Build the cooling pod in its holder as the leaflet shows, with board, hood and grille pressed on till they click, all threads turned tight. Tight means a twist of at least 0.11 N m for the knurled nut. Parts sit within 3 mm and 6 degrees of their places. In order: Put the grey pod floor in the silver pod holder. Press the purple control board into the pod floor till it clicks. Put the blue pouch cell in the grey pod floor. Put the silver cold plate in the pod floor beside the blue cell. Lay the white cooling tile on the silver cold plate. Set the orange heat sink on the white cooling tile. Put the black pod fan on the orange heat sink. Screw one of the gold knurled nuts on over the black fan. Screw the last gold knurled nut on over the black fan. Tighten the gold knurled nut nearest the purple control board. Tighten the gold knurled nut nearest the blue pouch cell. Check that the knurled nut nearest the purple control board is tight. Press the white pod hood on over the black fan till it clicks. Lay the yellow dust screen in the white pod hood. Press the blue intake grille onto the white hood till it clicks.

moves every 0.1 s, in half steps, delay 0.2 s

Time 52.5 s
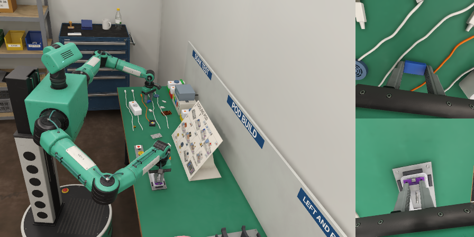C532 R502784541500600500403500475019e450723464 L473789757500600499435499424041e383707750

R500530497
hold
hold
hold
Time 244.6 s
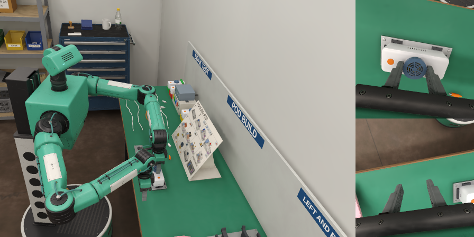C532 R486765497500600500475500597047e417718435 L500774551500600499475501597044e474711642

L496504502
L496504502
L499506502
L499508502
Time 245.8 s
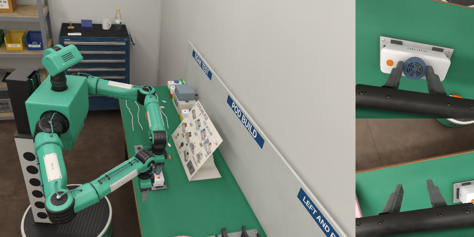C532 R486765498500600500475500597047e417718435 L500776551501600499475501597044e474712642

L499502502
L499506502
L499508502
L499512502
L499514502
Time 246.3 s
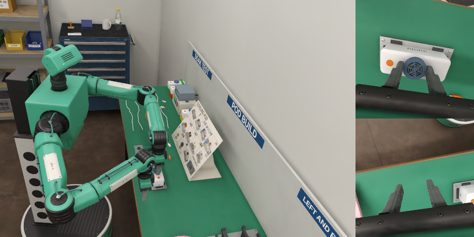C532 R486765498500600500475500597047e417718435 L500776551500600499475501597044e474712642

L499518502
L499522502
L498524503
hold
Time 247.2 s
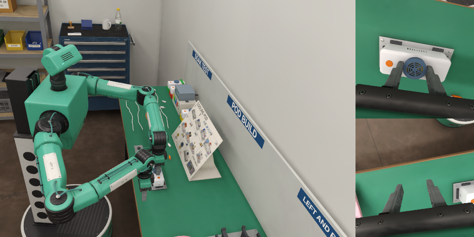C532 R486765498500600500475500597047e417718436 L500776551500600499475501597044e474712641

L499500502
L499496502
L499492502
L499490502
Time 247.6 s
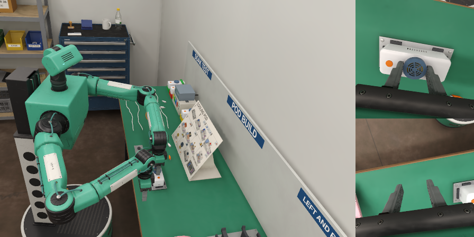C532 R486766498500600500475500597047e417718436 L500776551500600500475500597044e474712641

hold
hold
L497500500
L497502500
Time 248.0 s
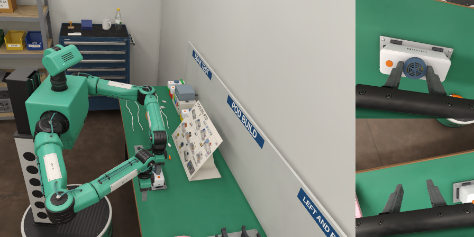C532 R486765497500600500475500597047e417718435 L500776551501600499475501597044e474712642

hold
L497502500
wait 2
L497500500
L497496500500500500515
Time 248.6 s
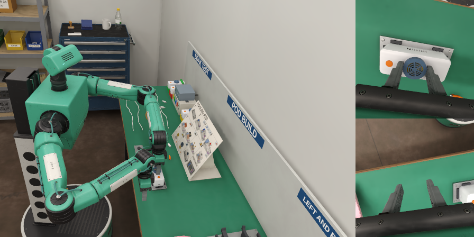C532 R486765498500600500475500597047e417718435 L500776551501600499475501597044e474712642

hold
hold
hold
hold
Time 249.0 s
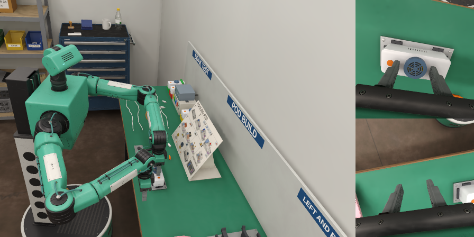C532 R486765497500600500475500597047e417718435 L500775551501600499475501597059e474712642

L498488503
L498476503
L499454502
L499434504
L494418515
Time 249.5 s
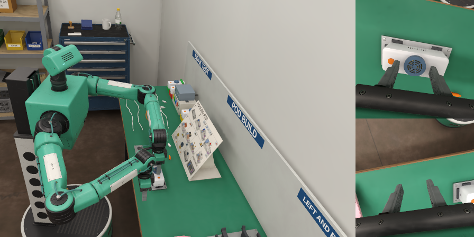C532 R486765497500600500475500597047e417718435 L500772551501600499475501597059e474711642

L489412532500500500510
L482422554
L476442572500500500520
L474464581
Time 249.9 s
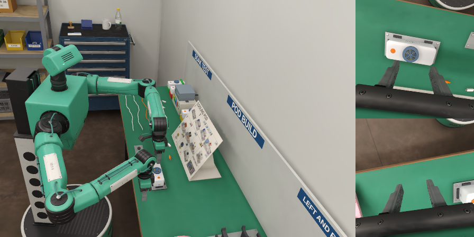C532 R486765497500600500475500597047e417718435 L498755555501600499475501597059e474702646

L473482575502500501531
L478492559
L485498536
L492500517
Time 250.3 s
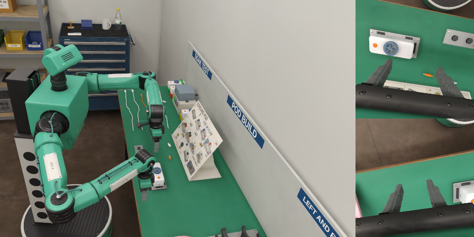C532 R486765498500600500475500597047e417718435 L493749571501600499475501597090e473698661

L497500508
hold
hold
hold
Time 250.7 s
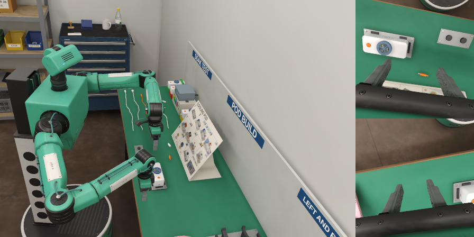C532 R486765497500600500475500597047e417718435 L492749574501600500475501597090e473698666

hold
hold
hold
hold
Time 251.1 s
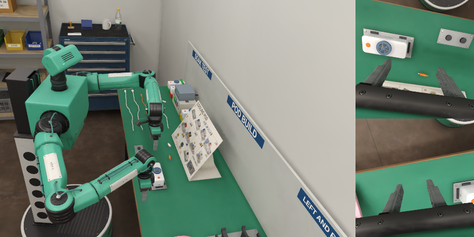C532 R486765498500600500475500597047e417718435 L492749574501600500475501597090e473698666

hold
hold
hold
hold
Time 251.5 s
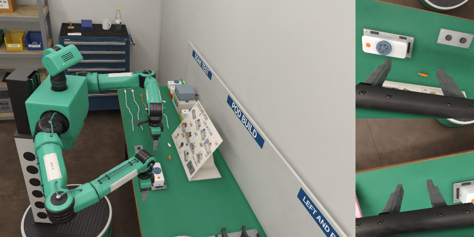C532 R486765497500600500475500597047e417718435 L492749574501600500475500597090e473698666

done
